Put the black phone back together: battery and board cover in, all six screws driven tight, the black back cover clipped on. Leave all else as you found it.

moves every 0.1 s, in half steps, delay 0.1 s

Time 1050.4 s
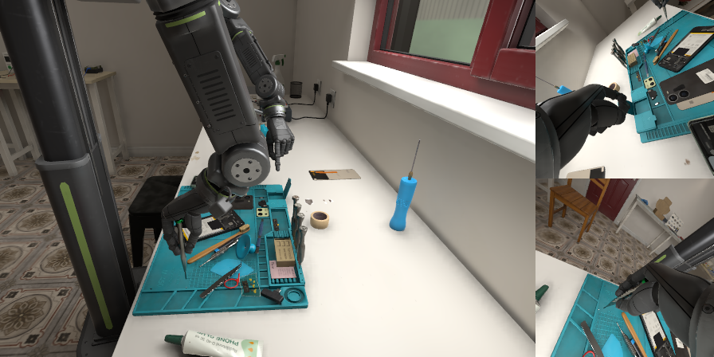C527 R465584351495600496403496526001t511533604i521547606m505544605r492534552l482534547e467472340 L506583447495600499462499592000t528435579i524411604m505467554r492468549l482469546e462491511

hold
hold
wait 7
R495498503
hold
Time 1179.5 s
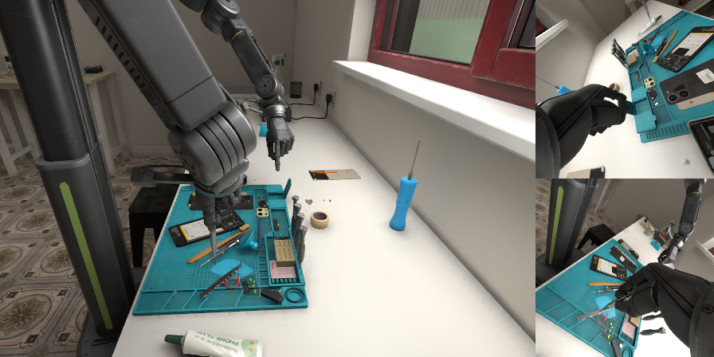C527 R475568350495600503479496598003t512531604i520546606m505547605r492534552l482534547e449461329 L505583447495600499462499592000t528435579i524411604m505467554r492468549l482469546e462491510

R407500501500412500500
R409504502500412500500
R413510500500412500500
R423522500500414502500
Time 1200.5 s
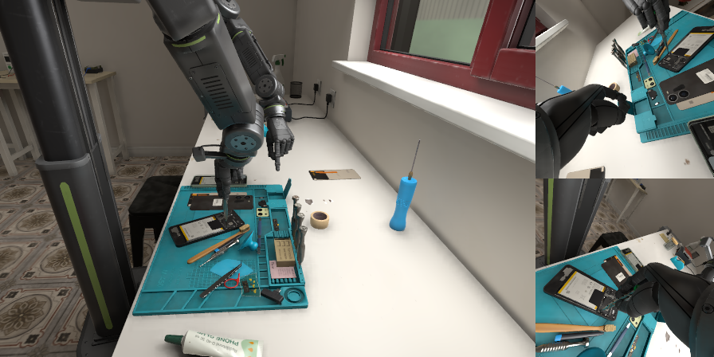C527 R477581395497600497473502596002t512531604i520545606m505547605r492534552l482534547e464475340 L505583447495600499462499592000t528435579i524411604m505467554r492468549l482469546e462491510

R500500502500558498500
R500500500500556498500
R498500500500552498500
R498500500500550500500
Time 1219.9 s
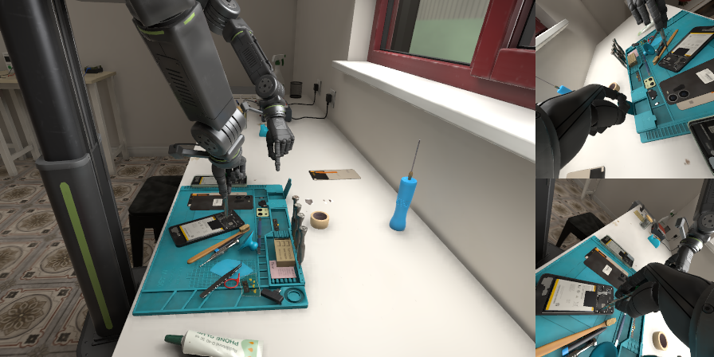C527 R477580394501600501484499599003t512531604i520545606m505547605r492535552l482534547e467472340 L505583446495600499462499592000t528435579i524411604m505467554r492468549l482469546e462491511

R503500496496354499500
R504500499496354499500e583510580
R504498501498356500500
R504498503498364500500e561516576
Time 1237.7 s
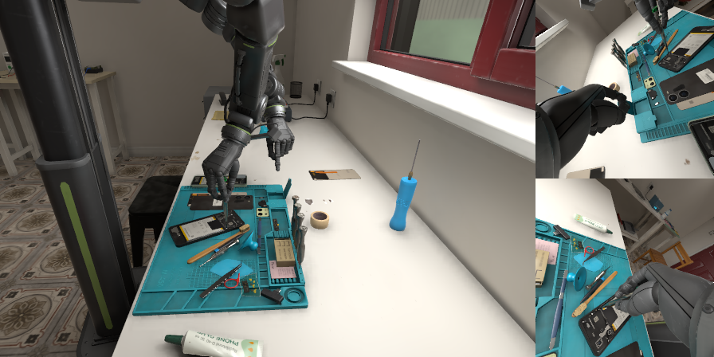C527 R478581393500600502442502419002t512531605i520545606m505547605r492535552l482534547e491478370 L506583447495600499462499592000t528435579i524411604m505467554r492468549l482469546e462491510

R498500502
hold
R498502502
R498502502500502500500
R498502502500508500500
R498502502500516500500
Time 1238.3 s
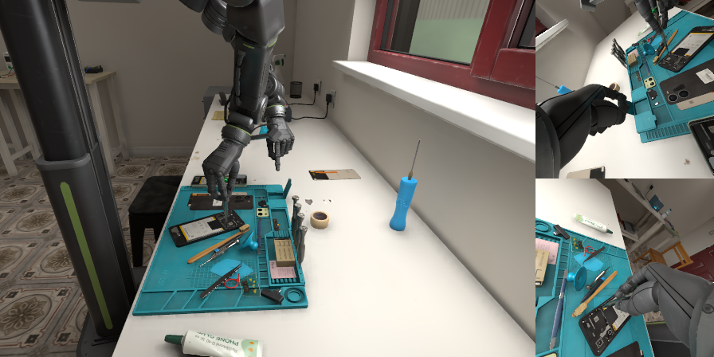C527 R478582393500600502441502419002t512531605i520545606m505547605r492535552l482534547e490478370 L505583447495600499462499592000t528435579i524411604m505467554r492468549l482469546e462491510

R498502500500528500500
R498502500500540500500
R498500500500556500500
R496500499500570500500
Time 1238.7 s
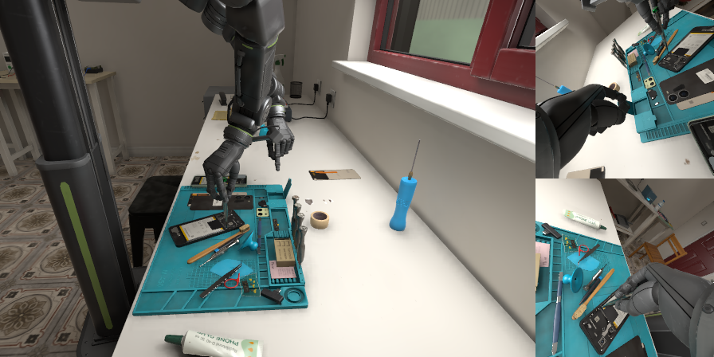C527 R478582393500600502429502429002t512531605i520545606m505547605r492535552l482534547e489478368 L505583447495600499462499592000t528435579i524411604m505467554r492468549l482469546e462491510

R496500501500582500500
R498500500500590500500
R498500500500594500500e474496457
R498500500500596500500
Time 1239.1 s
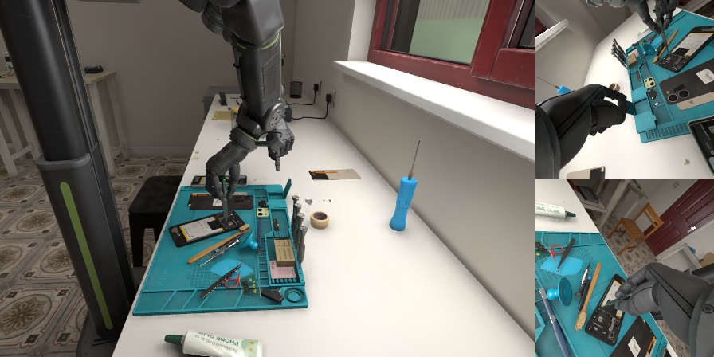C527 R477582393501600502406501466002t512531605i520545606m505547605r492535552l482534547e485478361 L505583447495600499462499592000t528435579i524411604m505467554r492468549l482469546e462491510

R498500502500594500500
R498500502500592498500
R498500502500590498500
R496500499500588500500
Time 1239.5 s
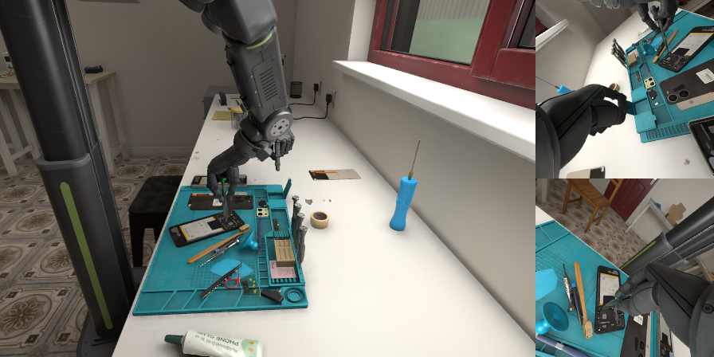C527 R477582393502600501401502517002t512531605i520545606m505547605r492535552l482534547e480477354 L506583447495600499462499592000t528435579i524411604m505467554r492468549l482469546e462491510

R498500502500586500500
R498500502500584500500
R496500501500582498500
R498500500500580498500
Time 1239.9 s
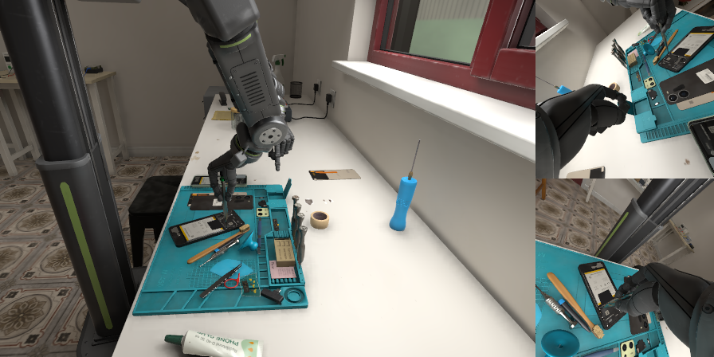C527 R477582393502600500420502560002t512531605i520545606m505547605r492535552l482534547e474476347 L505583447495600499462499592000t528435579i524411604m505467554r492468549l482469546e462491510

R498500500500578498500t502504498
R498500502502574500500
R498500502502572500500
R498500502500568500500
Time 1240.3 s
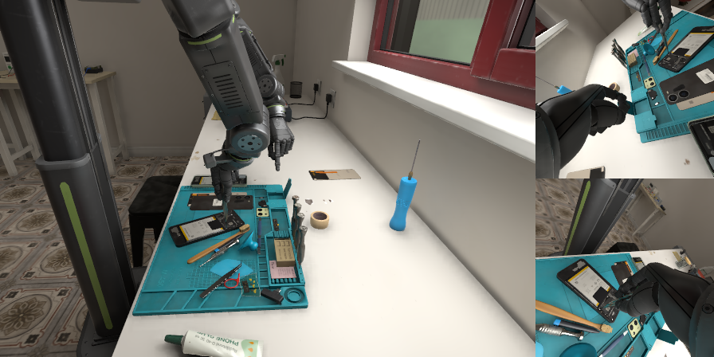C527 R477582394502600499452502588002t512531604i520545606m505547605r492535552l482534547e468475342 L505583447495600499462499592000t528435579i524411604m505467554r492468549l482469546e462491510

R498498502500564498500
R498498502500560498500
R498498502500556500500
R498500502500552500500
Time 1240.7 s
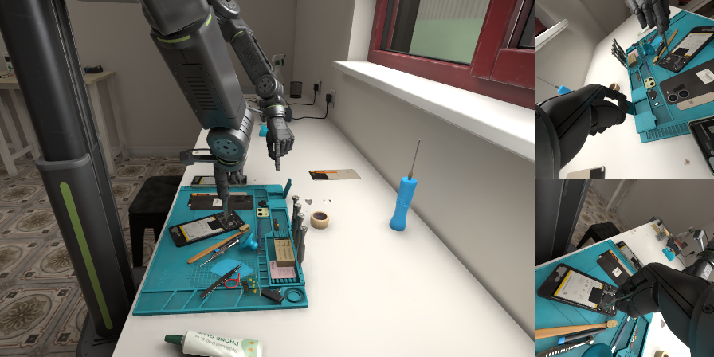C527 R477582394502600499486502599002t512531604i520545606m505547605r492535552l482534547e464474339 L505583447495600499462499592000t528435579i524411604m505467554r492468549l482469546e462491510

R498500502500548500500
R498500502500546500500
R498498502500546498500
R498498502500546498500
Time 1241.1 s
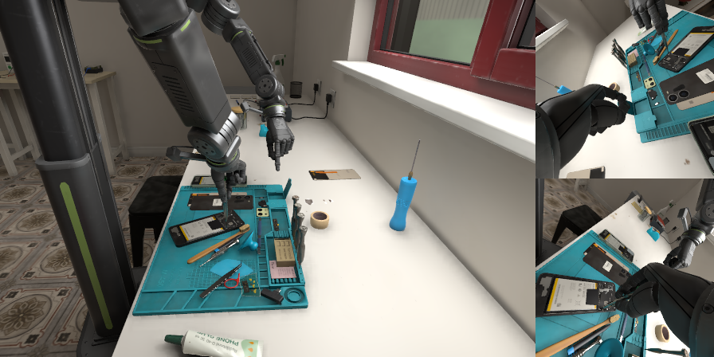C527 R477582394501600498513502599002t512531604i520545606m505547605r492535552l482534547e459474337 L505583447495600499462499592000t528435579i524411604m505467554r492468549l482469546e462491510

R498498502500546500500
R498500502498546500500
R498500502500550500500
R498500502500556500500
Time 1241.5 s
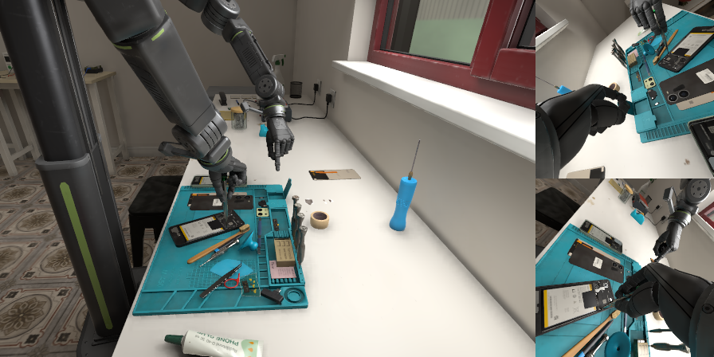C527 R477582394500600498538502593002t513531604i520545606m505547605r492535552l482534547e453476335 L505583447495600499462499592000t528435579i524411604m505467554r492468549l482469546e462491510

R498498502500566498500
R500498502498576498500
R500498502498582498500t500503499
R500500502500584500500
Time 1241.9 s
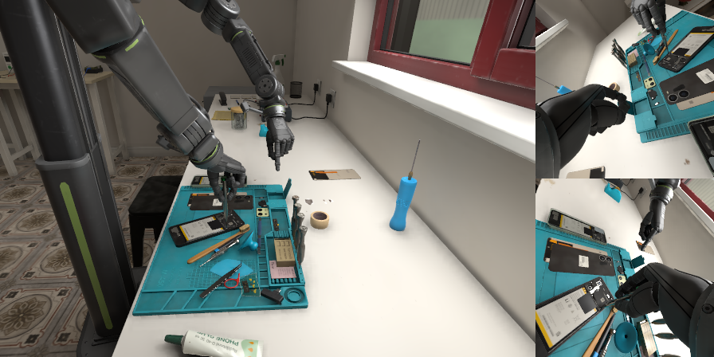C527 R477582394500600498569502572002t513531604i520545606m505547605r492535552l482534547e447480334 L505583447495600499462499592000t528435579i524411604m505467554r492468549l482469546e462491510

R498500502500580500500
R497500504500576500500
R498500502498568498500e484534514
R498498502498560498500
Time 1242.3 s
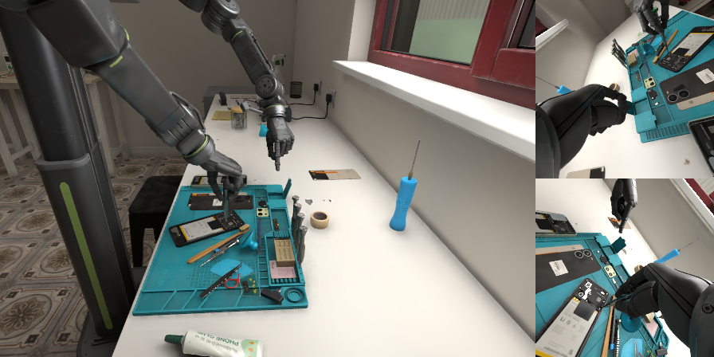C527 R477582394498600498593502535003t512531604i520545606m505547605r492535552l482534547e442485335 L505583447495600499462499592000t528435579i524411604m505467554r492468549l482469546e462491510

R498500502500546500500
R498500502500534500500
R498500502500520500500
hold
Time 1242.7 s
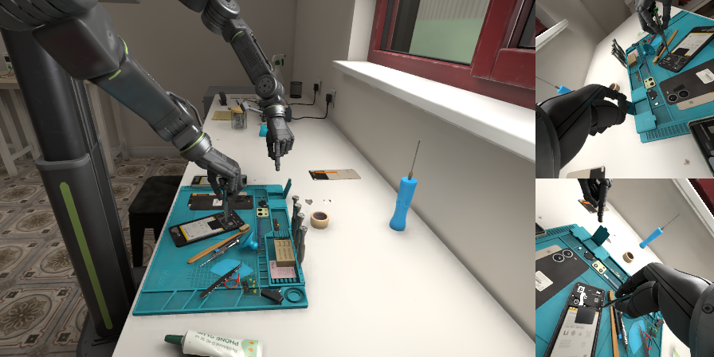C527 R477582394498600499599502510003t512531604i520545606m505547605r492535552l482534547e441488337 L505583447495600499462499592000t528435579i524411604m505467554r492468549l482469546e462491510

hold
hold
hold
R498496502
R498492502
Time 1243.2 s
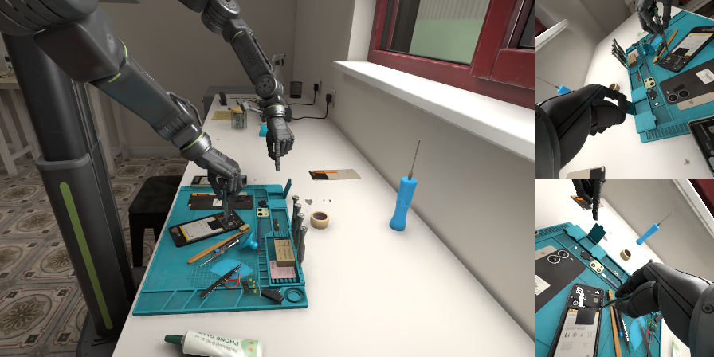C527 R477582394498600498600502508003t512531604i520545606m505547605r492535552l482534547e441488337 L505583447495600499462499592000t528435579i524411604m505467554r492468549l482469546e462491510

R498488502
R498484502500498500500
R498488500500482500500
R496492499500464500500
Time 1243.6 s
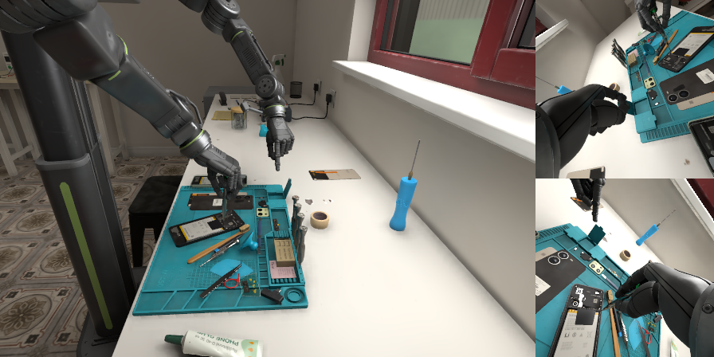C527 R477580394498600498600502508003t512531604i520545606m505547605r492535552l482534547e441487336 L505583447495600499462499592000t528435579i524411604m505467554r492468549l482469546e462491510

R496496499500448498500
R496498501500438498500
R496498499500430500500
R496500499500424500500
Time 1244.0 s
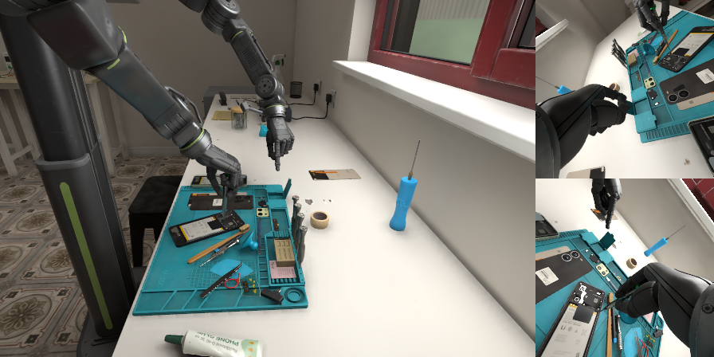C527 R477580394499600498593501536003t512531604i520545606m505547605r492535552l482534547e444482334 L505583447495600499462499592000t528435579i524411604m505467554r492468549l482469546e462491510

R496498499500414500500
R496498499502406500500
R496498497502402500500
R496500499502402500500
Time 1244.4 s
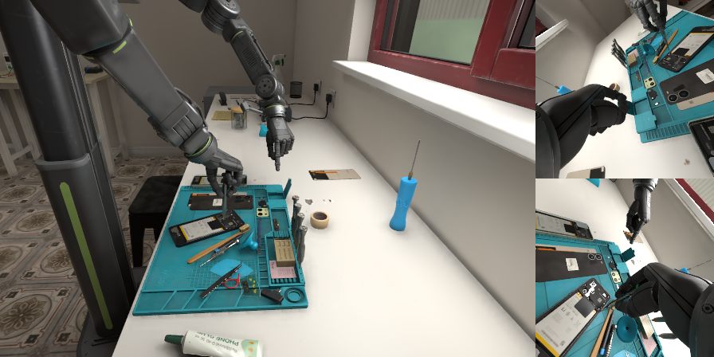C527 R477580394500600498566502575003t512531604i520545606m505547605r492535552l482534547e448477333 L505583447495600499462499592000t528435579i524411604m505467554r492468549l482469546e462491511

R498498500502400500500
R500496500502398500500e587472528
R503496496500394500500
R501498492498382502500
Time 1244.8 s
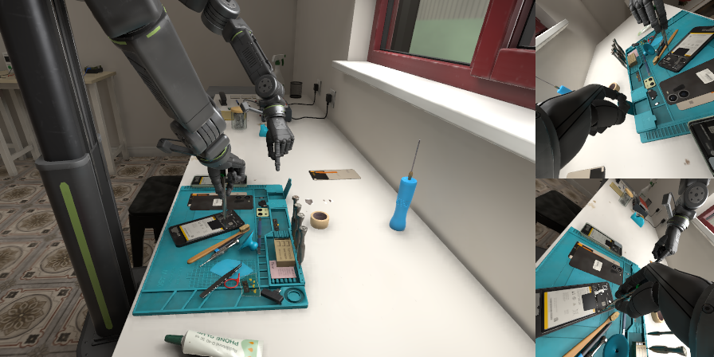C527 R477580394502600500516500599003t512531604i520545606m505547605r492535552l482534547e460473336 L505583447495600499462499592000t528435579i524411604m505467554r492468549l482469546e462491511

R501500492498370502500
R501500494498360502500
R503500494498354502500
R502500498496354501500
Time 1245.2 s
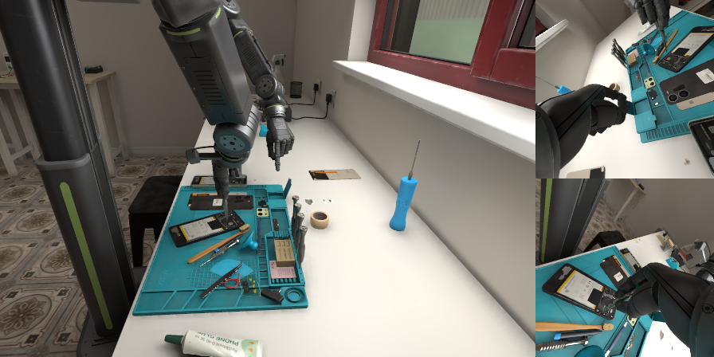C527 R477580394502600501448500585003t512531604i520545606m505547605r492535552l482534547e472473344 L505583446495600499462499592000t528435579i524411604m505467554r492468549l482469546e462491511

R504498501496356499500
R504498503496364499500
R504498503498370500500
R503500505498380500500
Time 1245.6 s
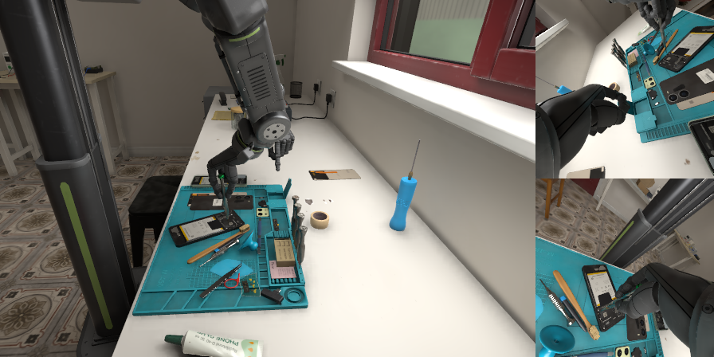C527 R477580393501600501403500524003t512531604i520545606m505547605r492535552l482534547e482476355 L506583447495600499462499592000t528435579i524411604m505467554r492468549l482469546e462491511

R501500504498388500500
R501498506498398500500
R499498506498406500500e535502560
R499498506498416500500
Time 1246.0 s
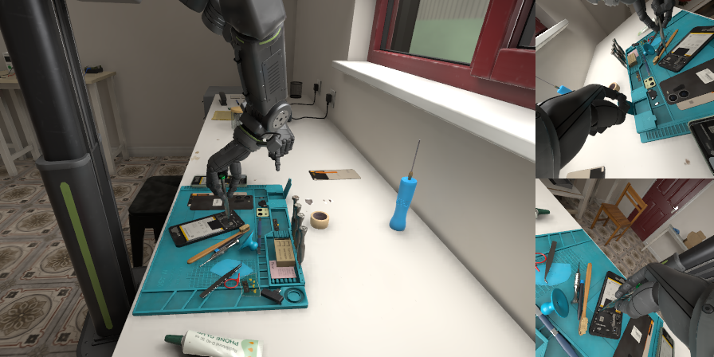C527 R478580393500600501407500463003t512531604i520545606m505547605r492535552l482534547e488477364 L506583447495600499462499592000t528435579i524411604m505467554r492468549l482469546e462491510

R497500506498426500500
R497500506498434500500
R497498504500440500500
R497498504500456500500
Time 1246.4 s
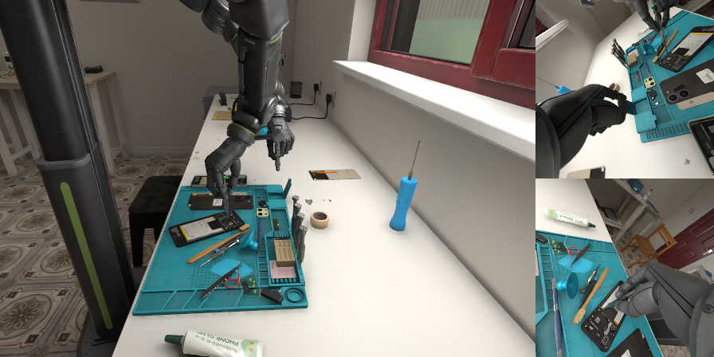C527 R478580394500600500430500428003t512531604i520545606m505547605r492535552l482534547e491477371 L506583447495600499462499592000t528435579i524411604m505467554r492468549l482469546e462491510

hold
hold
hold
hold
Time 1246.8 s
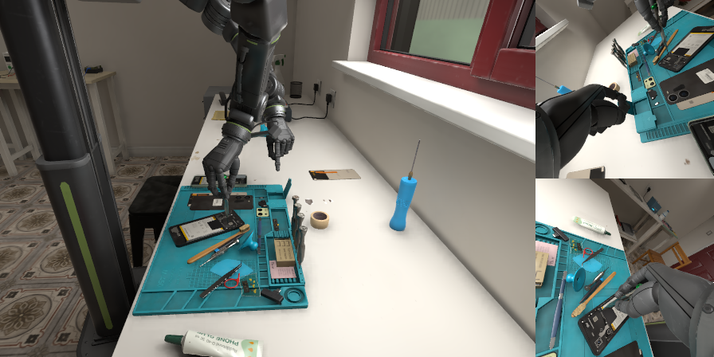C527 R478580394500600500442500419003t512531604i520545606m505547605r492535552l482534547e492477372 L506583447495600499462499592000t528435579i524411604m505467554r492468549l482469546e462491510

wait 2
R496500499496500499500
R495502495494500499500
R493504495
R495506495494500497500
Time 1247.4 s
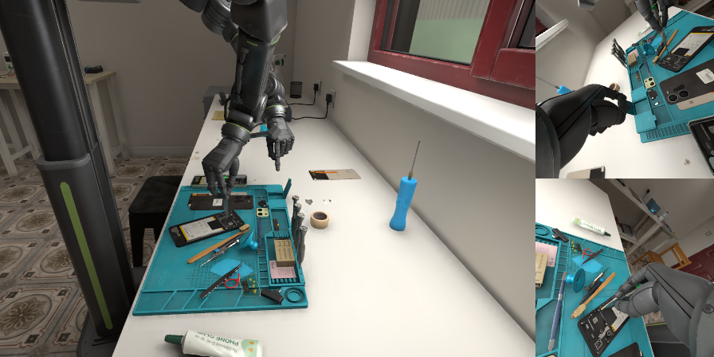C527 R477581393500600498442498419003t512531604i520545606m505547605r492535552l482534547e492478373 L506583447495600499462499592000t528435579i524411604m505467554r492468549l482469546e462491510

hold
hold
hold
R496498499
hold
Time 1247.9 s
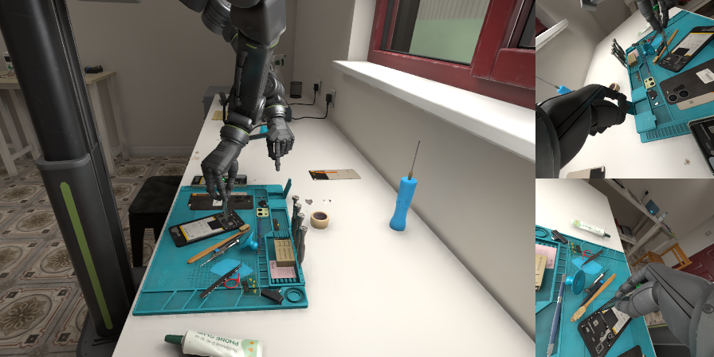C527 R477581393501600496442498419003t512531604i520545606m505547605r492535552l482534547e492478374 L506583447495600499462499592000t528435579i524411604m505467554r492468549l482469546e462491510

hold
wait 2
R498500502
R498502502
R497504504
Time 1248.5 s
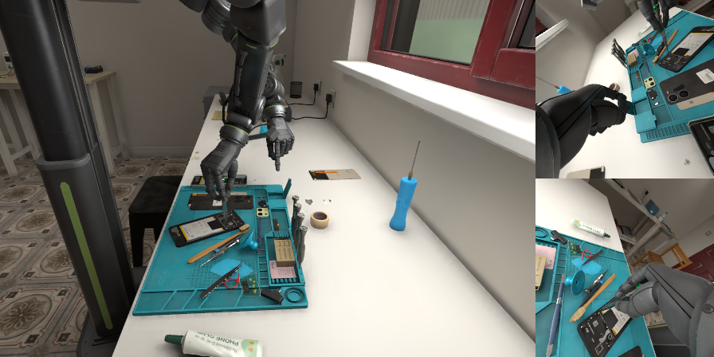C527 R477581393501600496442498419003t512531604i520545606m505547605r492535552l482534547e492478374 L506583447495600499462499592000t528435579i524411604m505467554r492468549l482469546e462491510

hold
hold
hold
hold
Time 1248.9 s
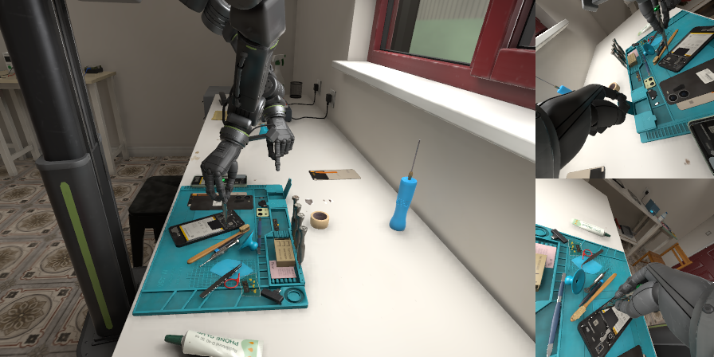C527 R477582393501600496442498419003t512531604i520545606m505547605r492535552l482534547e492479374 L506583447495600499462499592000t528435579i524411604m505467554r492468549l482469546e462491510

hold
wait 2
R498496500
R498494500
R498492502
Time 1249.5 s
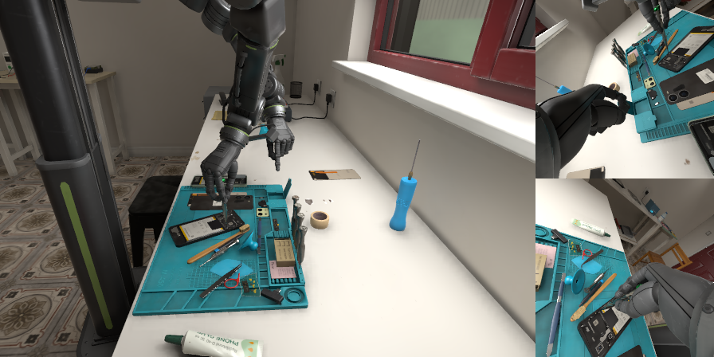C527 R477582393501600496442498419003t512531604i520545606m505547605r492535552l482534547e492479374 L506583447495600499462499592000t528435579i524411604m505467554r492468549l482469546e462491510

hold
hold
hold
hold
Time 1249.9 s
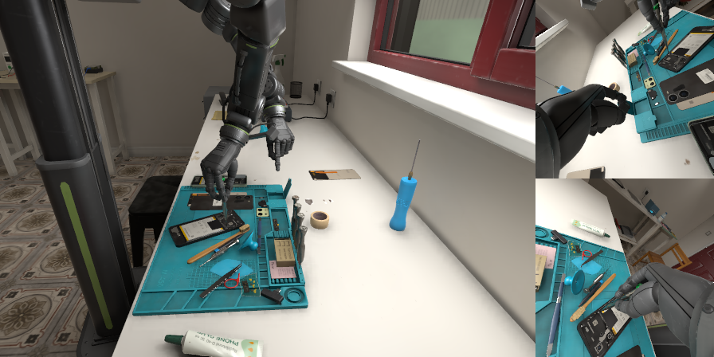C527 R477581393501600496442498419003t512531604i520545606m505547605r492535552l482534547e492478374 L506583447495600499462499592000t528435579i524411604m505467554r492468549l482469546e462491510

hold
R498498502
hold
hold
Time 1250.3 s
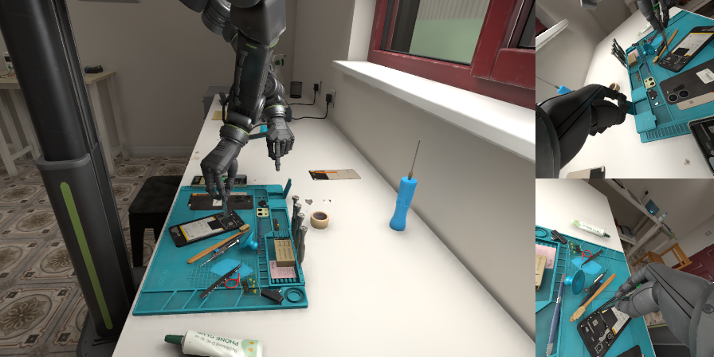C527 R477581393501600496442498419003t512531604i520545606m505547605r492535552l482534547e492478374 L506583447495600499462499592000t528435579i524411604m505467554r492468549l482469546e462491510

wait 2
R498500500
R498502500
R498504500
R498506500
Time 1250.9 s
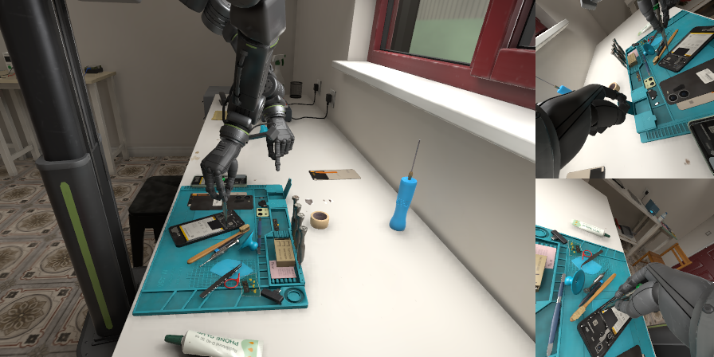C527 R477581393501600496442498419003t512531604i520545606m505547605r492535552l482534547e492478374 L506583447495600499462499592000t528435579i524411604m505467554r492468549l482469546e462491510

hold
hold
R498500502
hold
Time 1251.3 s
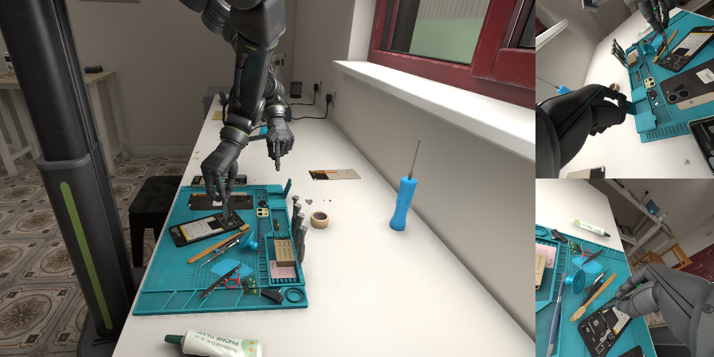C527 R477582393501600496442498419002t512531604i520545606m505547605r492535552l482534547e492479374 L505583447495600499462499592000t528435579i524411604m505467554r492468549l482469546e462491510

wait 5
R498502502
hold
R498502502500508500500
R498502502500516500500
R498502502500530500500
